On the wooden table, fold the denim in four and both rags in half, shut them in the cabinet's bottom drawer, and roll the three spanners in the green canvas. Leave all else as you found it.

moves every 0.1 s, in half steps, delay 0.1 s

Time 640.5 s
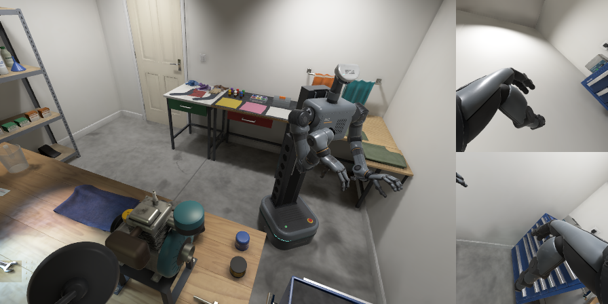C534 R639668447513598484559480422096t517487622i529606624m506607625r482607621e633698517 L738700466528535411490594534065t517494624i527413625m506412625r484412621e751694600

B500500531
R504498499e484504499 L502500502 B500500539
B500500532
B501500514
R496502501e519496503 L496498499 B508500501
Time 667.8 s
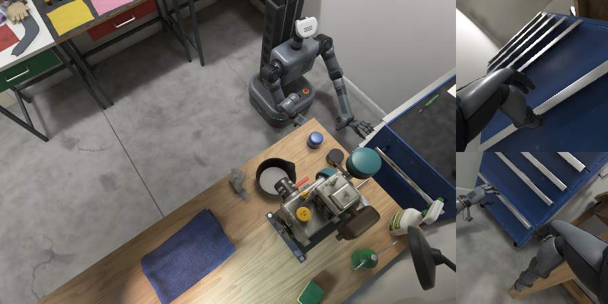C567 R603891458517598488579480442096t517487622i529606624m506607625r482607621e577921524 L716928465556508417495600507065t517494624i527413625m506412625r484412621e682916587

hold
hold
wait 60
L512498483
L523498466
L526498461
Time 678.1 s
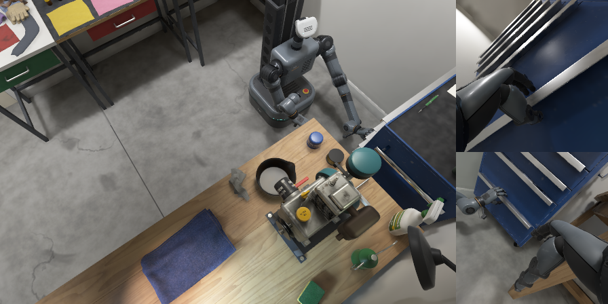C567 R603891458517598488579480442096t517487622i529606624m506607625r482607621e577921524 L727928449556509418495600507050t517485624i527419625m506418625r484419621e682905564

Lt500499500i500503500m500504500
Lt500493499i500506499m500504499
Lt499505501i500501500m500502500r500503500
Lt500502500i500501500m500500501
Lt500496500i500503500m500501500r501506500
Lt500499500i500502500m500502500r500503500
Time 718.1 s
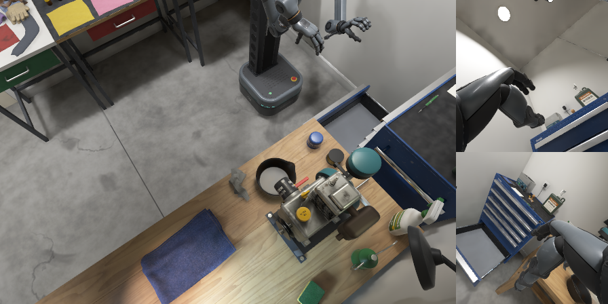C567 R583744489517598488579480442096t517487622i529606624m506607625r482607621e557774554 L666779539557502418500600502060t517491624i527416625m506415625r484415621e655769659

R509514494501506501500e480508505 L523492489518500513500
R511518495501508501500e477510508 L527490488521500516500
R511516495500506500500e477510508 L526490489520500514500
R511514495500506500500e477508505 L527490491520500514500
R510516493501508501500e477508505 L528490489521500513500
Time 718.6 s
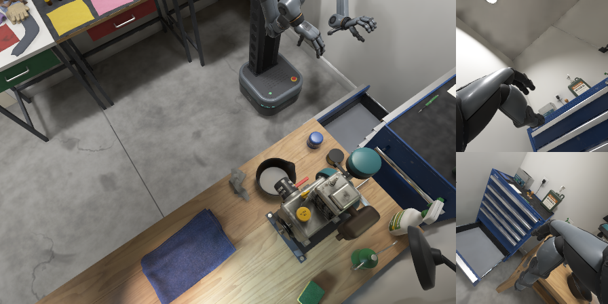C567 R585747487516598488577480439096t517487622i529606624m506607625r482607621e553776556 L671777536556519419490598516060t517491624i527416625m506415625r484415621e656767663

R510516493501508501500e477506505 L527490488522500515500
R511516492500506500500e479506504 L527490488521500516500
R511516495500506500500e477506502 L527490488520500514500
R511516495501506501500e479506501 L527492488520500514500
R511516492500506503500e479504501 L527490488520500514500
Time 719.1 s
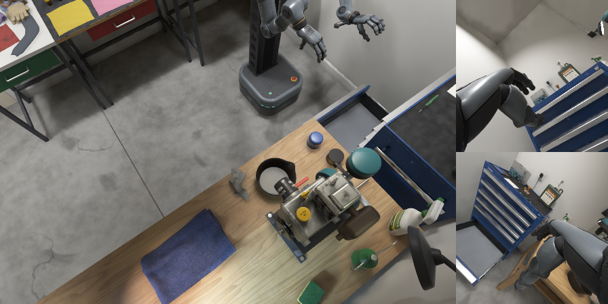C567 R589752485514598488572482433096t517487622i529606624m506607625r482607621e545778556 L680776533550545426476589537060t517491624i527416625m506415625r484415621e655766666

R510518493500506500500e479504501 L527490488520500514500
R510516493500508500500e479504501 L527490488520500514500
R511516495500508500500t500509502i500498501m500497500r500497500e480502500 L526490489521500513500
R507516496500506500500t500514502i499492501m500492500r501492500e479502501 L518488502521500513500
R501516499500506500500t500517501i499489501m500488500r501489500e476504504 L508490514522498515500
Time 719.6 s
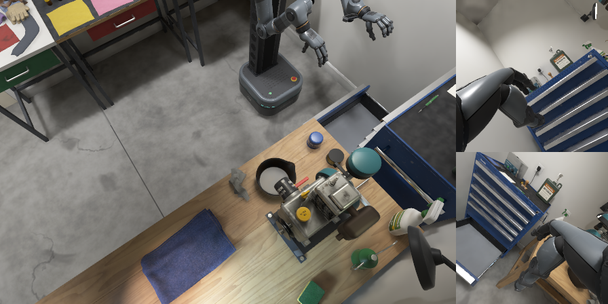C567 R591756484512598487568482429096t517488622i529606624m506606625r482606621e541779557 L686774530543562435465578552060t517491624i527416625m506415625r484415621e654768663

R499514501500506500500t500512500i499488500m500488500r501489500e476502504 L501490521522498515500
R499514501500506500500t500509500i499489500m500488500r501489500e476502504 L500492523522500515500
R500516500500506500500i500495500m500489500r501489500e476502504 L501492521522500515500
R500516500500508500500t500512500i500495501m500497500r501493500e476502504 L503492520522498515500
R500516500500508500500t500501500i500498500m500499500r500500499e476502504 L503492520522498515500
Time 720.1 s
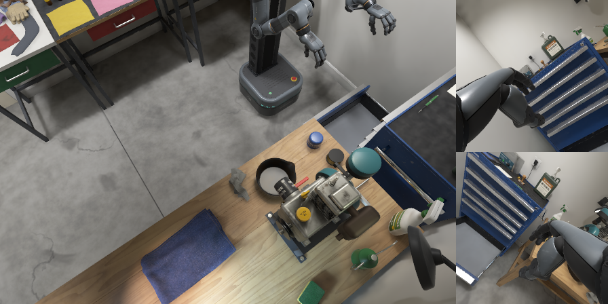C567 R592761484511598487564483425063t517508624i527589625m506587625r484588621e533780558 L687772536532581451455558568060t517491624i527416625m506415625r484415621e668757665

R500516500500506500500t500502500m500499500r500499500e476500504 L501490521521500516500
R500516500500506500500t500509499i500494500m500494500e476500504 L501490521521500516500
R500516500500506500500t500497500i500498500m500497500e477500502 L501490521522500515500
R499516499500506500500m500499500e477500502 L503490520522500515500
R500516500500508500500r500499500e477498502 L503492520522500515500
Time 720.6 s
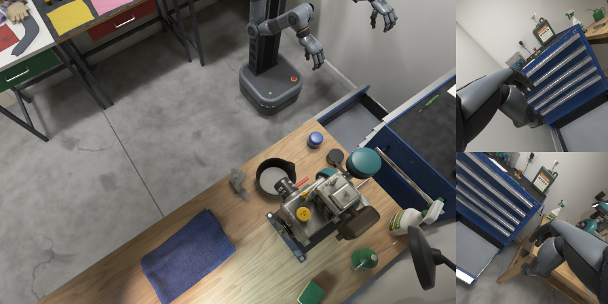C567 R592765484510598486559483421051t517516624i527584625m506584625r484586621e528780558 L687770542521592468449539577060t517491624i527416625m506415625r484415621e676748666

R500516500500508500500e479498501 L503492520522498515500
R500516500500506500500e480498500 L501492518521500513500
L500494511514500509500
hold
hold
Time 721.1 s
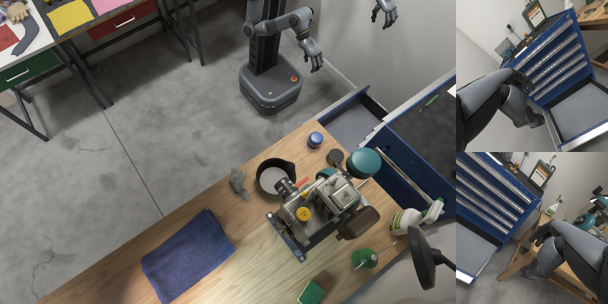C567 R592769483509598485555483418060t517509624i527585625m506585625r484585621e523779559 L687769547510598485446518582060t517491624i527416625m506415625r484415621e682740664

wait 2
R500500500
B500500496
B500500489
B500500480
R497500500 B500500472
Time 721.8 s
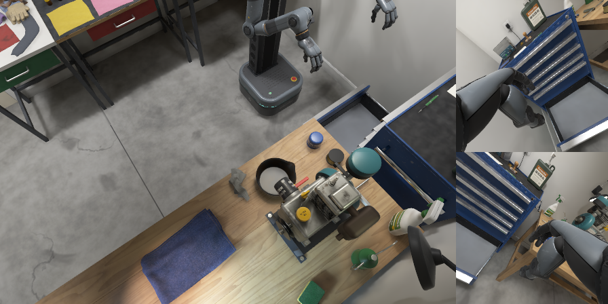C567 R589769483509598485553483417060t517509624i527585625m506585625r484585621e521779560 L686769545509598485447517583060t517491624i527416625m506415625r484415621e684740660

B500500465
L499500499 B500500458
B500500451
R499500499 B500500445
L499498499 B500500439
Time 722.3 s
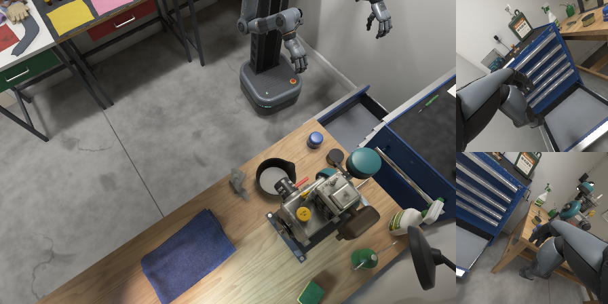C567 R571769482507598484542483411060t517509624i527585625m506585625r484585621e514779566 L675769530507598484458517589060t517491624i527416625m506415625r484415621e688740646

R497500500 B500500435
L499500499 B500500430
B500500426
R500500500500502500500 B500500422
B500500420
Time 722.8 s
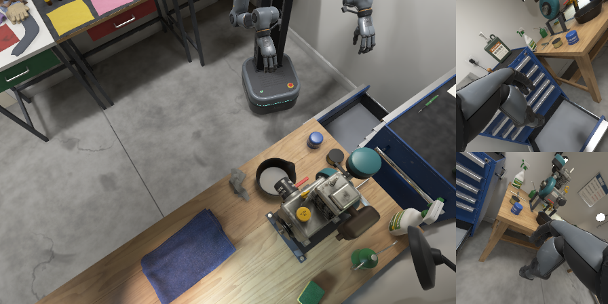C567 R532769486503598483515483403060t517509624i527585625m506585625r484585621e501779585 L646769503503598483485517597060t517491624i527416625m506415625r484415621e690740607

R499500501 B500500418
B500500417
B500500415
B500500416
B500500417
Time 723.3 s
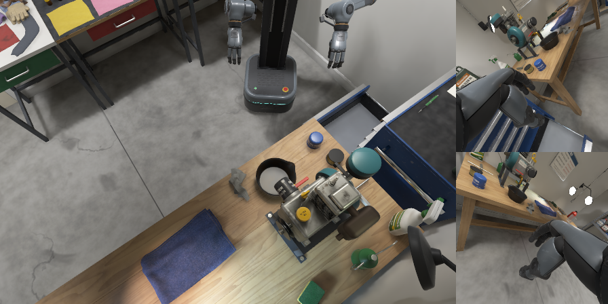C567 R497769501498598483487483402060t517509624i527585625m506585625r484585621e495779603 L611769486498598483512517598060t517491624i527416625m506415625r484415621e684740577

R500498500 B500500419
B500500422
B500500425
B500500430
B500500434
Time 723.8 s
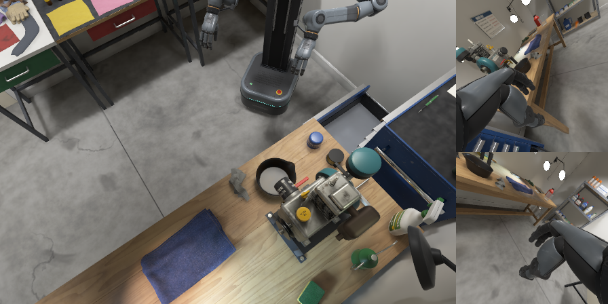C567 R465769527493598484459483411060t517509624i527585625m506585625r484585621e493779625 L570769479493598484541517590060t517491624i527416625m506415625r484415621e666740544

R501500499 B500500440
B500500447
B500500453
L503500500 B500500459
B500500466
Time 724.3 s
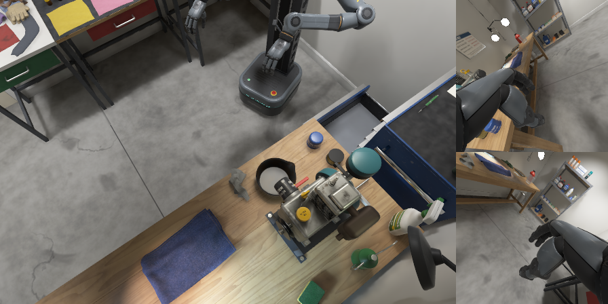C567 R447769553489598486439483423060t517509624i527585625m506585625r484585621e497779643 L537769483490598486561517578060t517491624i527416625m506415625r484415621e645740522

B500500473
R501500499 B500500481
R501500499500498500500 B500500489
R503500497 L503500500 B501500497
B507500500
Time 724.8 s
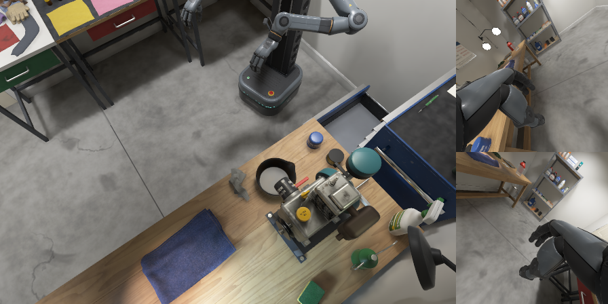C567 R442769563488598487434483427060t517509624i527585625m506585625r484585621e499779648 L527769485489598487567517573060t517491624i527416625m506415625r484415621e639740517

L501500499 B516500501
B526500501
B536500501
B545500500
B553500500
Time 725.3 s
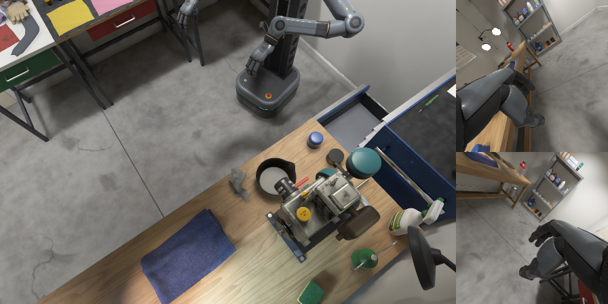C567 R436768555488598487434482427060t517509624i527585625m506585625r484585621e492779640 L520769478488598487566518573060t517491624i527416625m506415625r484415621e632740510

B558500500
B562500500
B566500500
B568500500
B568500501
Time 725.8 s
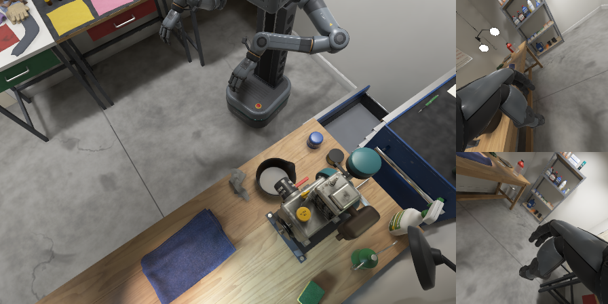C567 R414769531488598487434483427060t517509624i527585625m506585625r484585621e471779616 L499769454488598487566517573060t517491624i527416625m506415625r484415621e610740486

B567500501
B563500500
B559500500
B552500500
B545500500
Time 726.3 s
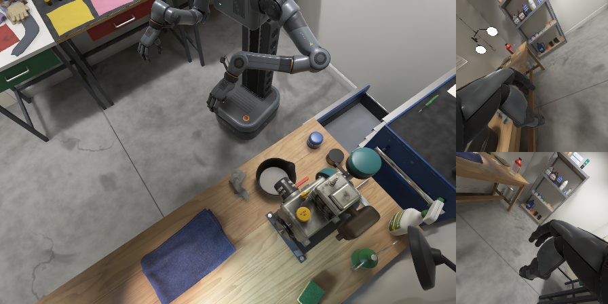C567 R390769504488599487434483427060t517509624i527585625m506585625r484585621e447779590 L475769427489599487566517573060t517491624i527416625m506415625r484415621e587740460

B537500500
B527500500
B517500500
B508500500
hold
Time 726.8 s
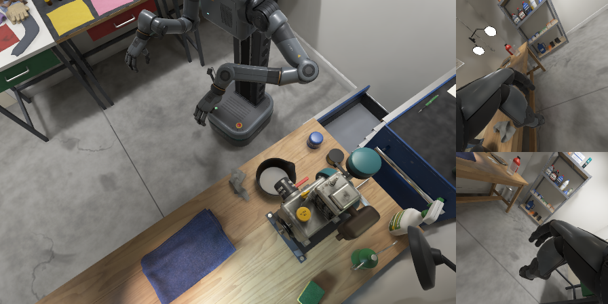C567 R378769491489599487434483427060t517509624i527585625m506585625r484585621e434779576 L462769414489599487566517573060t517491624i527416625m506415625r484415621e575740447

hold
hold
hold
hold
hold
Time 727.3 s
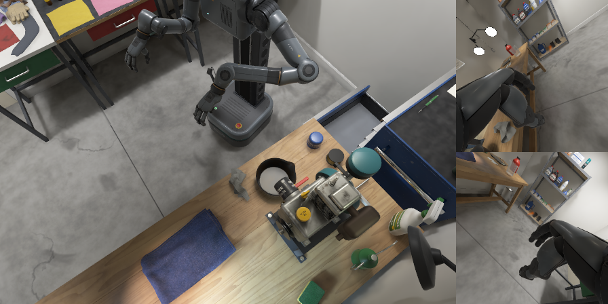C567 R378769491488598487434483427060t517509624i527585625m506585625r484585621e434779576 L463769414488598487566517573060t517491624i527416625m506415625r484415621e574740446

hold
hold
B503500500
B508500500
B515500500
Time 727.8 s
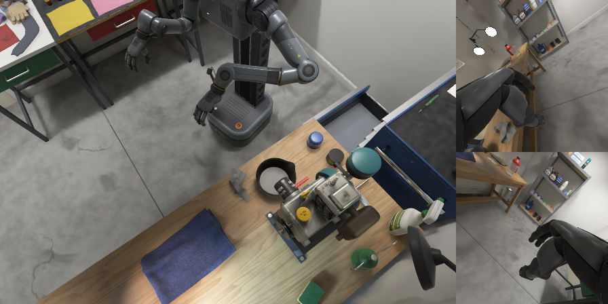C567 R378769491488598487434483427060t517509624i527585625m506585625r484585621e434779576 L462769414488598487566518573060t517491624i527416625m506415625r484415621e574740446

B522500500
B529500500
B535500500
B540500500
B545500500
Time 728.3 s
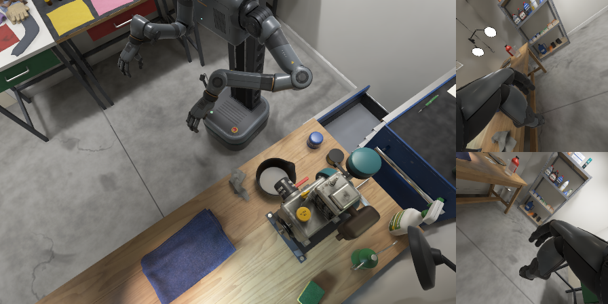C567 R369769481488598487434483427060t517509624i527585625m506585625r484585621e425779566 L454769404488598487566517573060t517491624i527416625m506415625r484415621e565740436

B549500499
B555500499
B560500499
B563500500
B566500500
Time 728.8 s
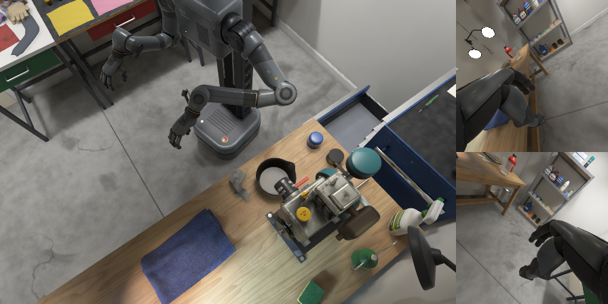C567 R347769458488598487434483427060t517509624i527585625m506585625r484585621e402779540 L432769381488598487566518573060t517491624i527416625m506415625r484415621e541740410

B568500499
B571500499
B571500499
B573500500
B572500500
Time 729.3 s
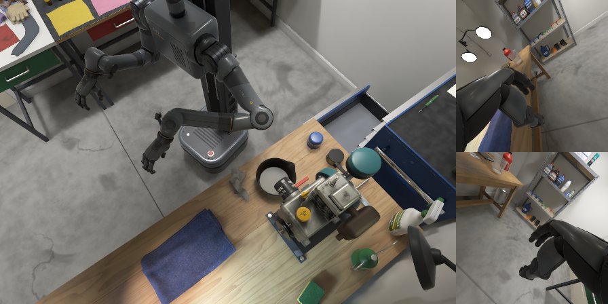C567 R324769433488598487434483427060t517509624i527585625m506585625r484585621e381779518 L409769355488598487567517573060t517491624i527416625m506415625r484415621e521740387

B572500500
B570500499
B570500499
B567500499
B565500500
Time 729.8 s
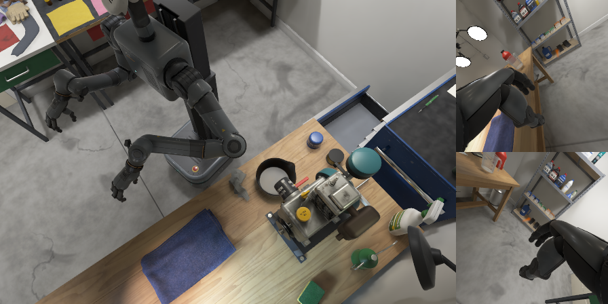C567 R295769401488598487434483427060t517509624i527585625m506585625r484585621e350779484 L380769324488598487567517572060t517491624i527416625m506415625r484415621e489740353

B561500500
B556500500
B552500499
B548500499
B543500500
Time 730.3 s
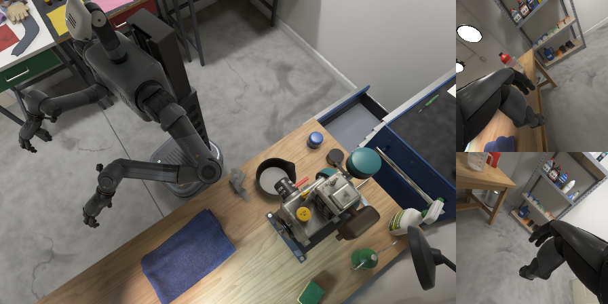C567 R276769380488599487433483427060t517509624i527585625m506585625r484585621e333779465 L360769302488599487567517572060t517491624i527416625m506415625r484415621e472740334

B537500500
B531500500
B525500500
B519500500
B511500500
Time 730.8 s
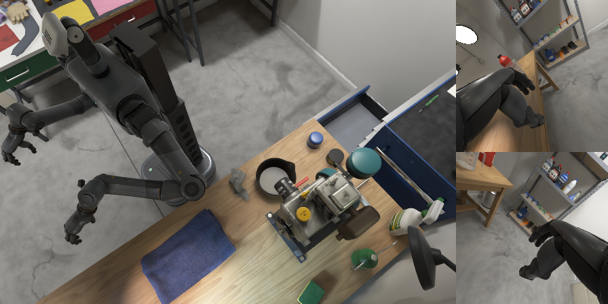C567 R262769366488599487433483427060t517509624i527585625m506585625r484585621e320779451 L347769288488599487567517572060t517491624i527416625m506415625r484415621e459740320

B505500500
B501500503
B500500509
B500500518
B500500527
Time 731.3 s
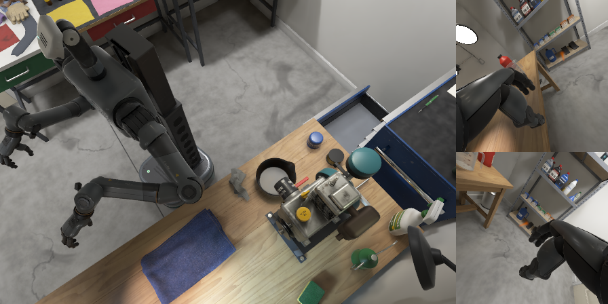C567 R261769363488598487434483427060t517509624i527585625m506585625r484585621e317779448 L346769286488598487566517573060t517491624i527416625m506415625r484415621e458740319

R500500497 B500500535
L503500500 B500500541
B500500548
R501500499 L503500500 B500500554
R501500499 B500500559
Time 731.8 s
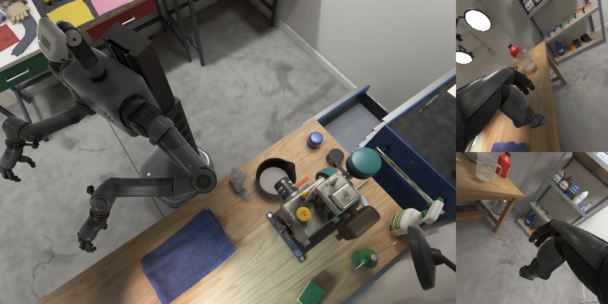C567 R271769344490598485446483418060t517509624i527585625m506585625r484585621e313779435 L367769281491598485554517582060t517491624i527416625m506415625r484415621e474739333

R501500499 B500500565
B500500570
L501498501 B500500575
B500500577
B500500580
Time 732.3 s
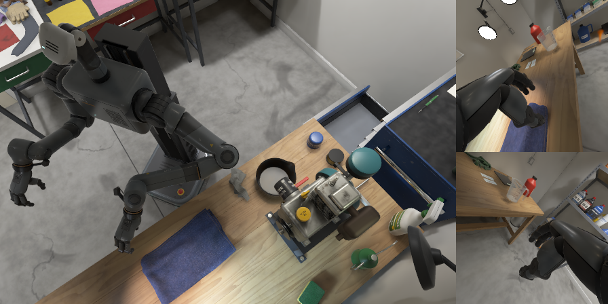C567 R294769317495598484469483406060t517509624i527585625m506585625r484585621e312779416 L403769281495598484531517593060t517491624i527416625m506415625r484415621e494739360

L500500500 B500500582
B500500584
B500500584
B500500584
B500500583
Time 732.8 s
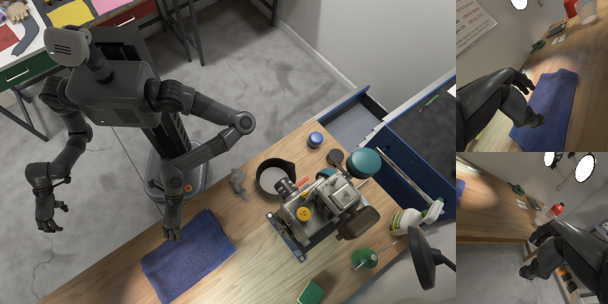C567 R326769296499599483496483402060t517509624i527585625m506585625r484585621e315779397 L441769291499598483504517598060t517491624i527416625m506415625r484415621e506739388

B500500581
B500500578
B500500574
B500500570
B500500566
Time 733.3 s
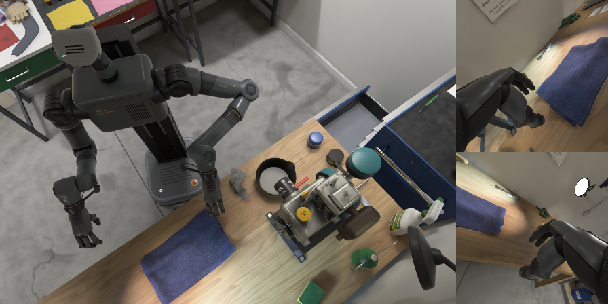C567 R366769284504599483526483405060t517509624i527585625m506585625r484585621e324779377 L476769314504598483475517595060t517491624i527416625m506415625r484415621e509739425

B500500560
B500500554
B500500548
L499500499 B500500541
B500500534
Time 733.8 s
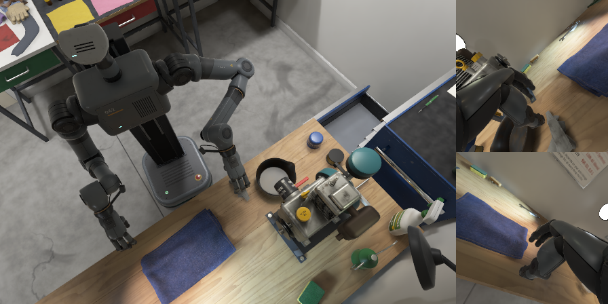C567 R396769283508598485546483413060t517509624i527585625m506585625r484585621e335779365 L497769336508598485455517587060t517491624i527416625m506415625r484415621e505739452

R497500500 L499500499 B500500526
B500500519
B500500511
L499498499
hold
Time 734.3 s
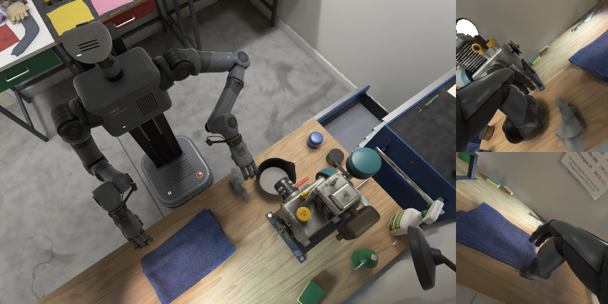C567 R408769284509598485554483417060t517509624i527585625m506585625r484585621e340779360 L504769347510598485447517583060t517491624i527416625m506415625r484415621e501740463

R499500499 L499500499
hold
hold
hold
B494500500
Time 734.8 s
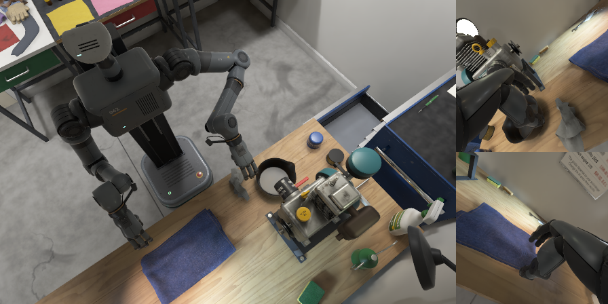C567 R408769284509598485554483417060t517509624i527585625m506585625r484585621e340779360 L504769346510598485447517583060t517491624i527416625m506415625r484415621e501740463

B482500500
B466500501
B454500501
B447500501
B447500501
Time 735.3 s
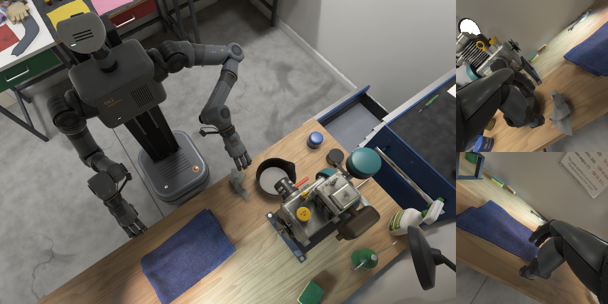C567 R398768300509598485554483417060t517509624i527585625m506585625r484585621e330779376 L494769363510598485447517583060t517491624i527416625m506415625r484415621e491740479

B453500501
B465500500
B480500500
hold
hold
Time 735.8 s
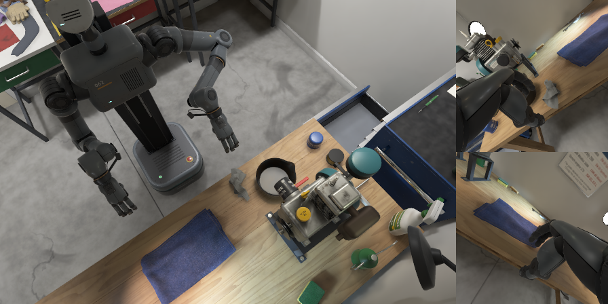C567 R389768314510598485554482418060t517509624i527585625m506585625r484585621e321779390 L485768377510598485446518583060t517491624i527416625m506415625r484415621e482740493

hold
hold
hold
hold
hold
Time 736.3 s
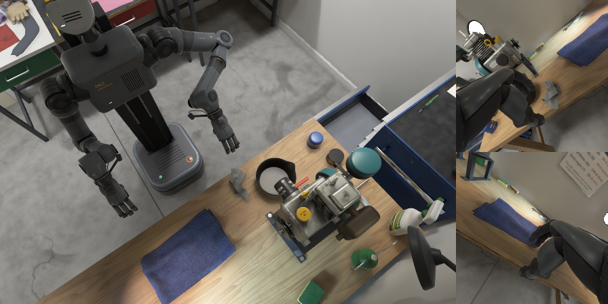C567 R389769313509598485554483418060t517509624i527585625m506585625r484585621e321779389 L485769376510598485446517583060t517491624i527416625m506415625r484415621e482740492

hold
R500504500 L500504500
R499514501e500514500 L499514501e500514500
R499528501e501532499 L499528501e500532500
R500544500e500542500 L501542499e500544500
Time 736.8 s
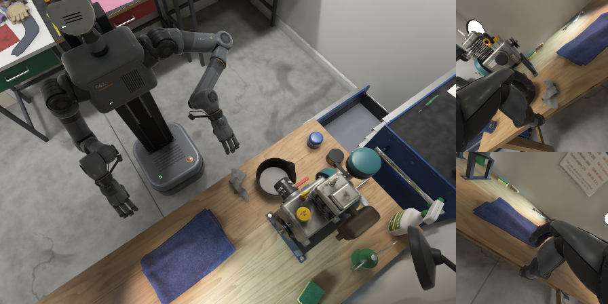C567 R389771313509598485554483418060t517509624i527585625m506585625r484585621e321780390 L485771376510598486446517583060t517491624i527416625m506415625r484415621e482741492

R501552499e497544506 L501552499e497546500
R501550499e499542504 L500550500e499544501
R500544500e499542501 L499544501e500542500
R499540501e500542500 L500540500e500540500
R500540500e500542500 L500540500e500542500
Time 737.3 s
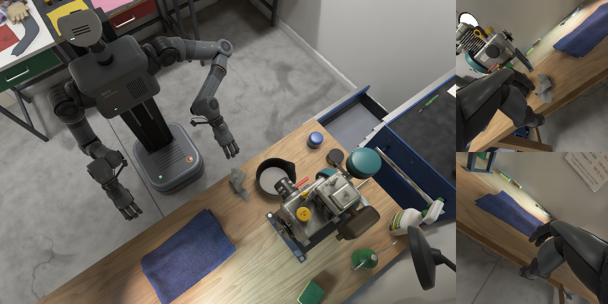C567 R389784313509598485554483418060t517509624i527585625m506585625r484585621e321792391 L485784376510598485446517583060t517491624i527416625m506415625r484415621e482753492

R500538500e501542499 L500538500e500540500
R500528500e504540493 L500528500e504536499
R500514500e504526493 L500514500e504522499
hold
hold
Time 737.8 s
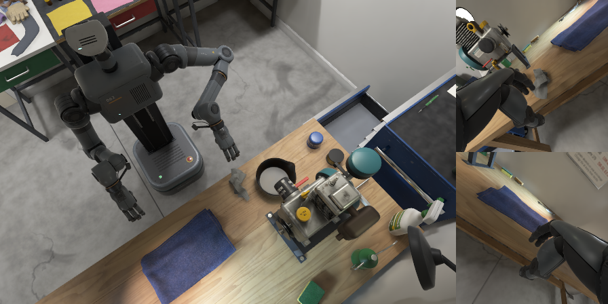C567 R389791313509598485554483418060t517509624i527585625m506585625r484585621e321802390 L485791376510598486446517583060t517491624i527416625m506415625r484415621e482762492

hold
hold
L500510500493500496500t500498500i500503500m500502500r500502500
L500518500486500491500t500493500i499505500m500505500r500505500
L499522501483500488500t500490500m500505500
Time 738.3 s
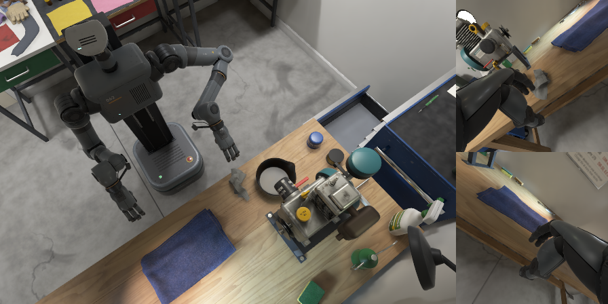C567 R389791313509599486554483418060t517509624i527585625m506585625r484585621e321802390 L485793376512598482447521582058t517491624i527417625m506416625r484416621e481763493

L497522500483500488500t500496500i500505500m500505500r500505500
L497524500483498488500t500497500i500505500m500505500r500505500
L497522500483498488500t500499500i500502500m500501500r500505500
L497522500483500488500t501486498i499507499m500504499
L497522500482500490500t500498500i500502500m500503500
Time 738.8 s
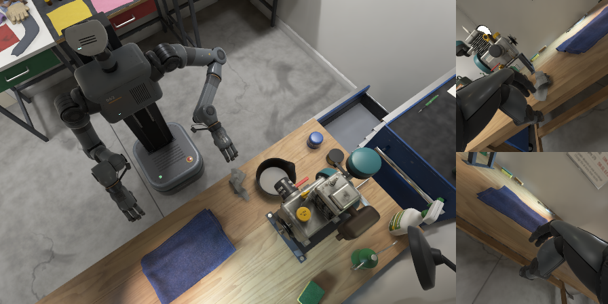C567 R389791313509598486554483418060t517509624i527585625m506585625r484585621e321802389 L485798375522592467449540577044t517483624i526423625m506422625r485424621e473771499

L499524501482500490500t500491498i500506499m500505499
L499522501483500488500t499505500i500498500m500501500
L499522499483500488500
L499522499483500488500i500497501e448532509
L499524501483498488500t500503501
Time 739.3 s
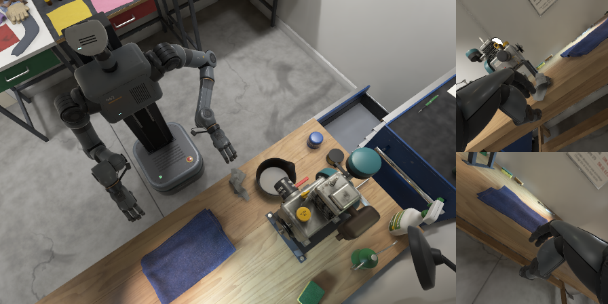C567 R389791313509598485554483418060t517509624i527585625m506585625r484585621e321802389 L485804375531582453454557569038t517480623i526425624m506425624r485424621e460780503

L499524501483500488500
L499522499482500490500
L500522497485500490500
L504516490492500494500
L512508480
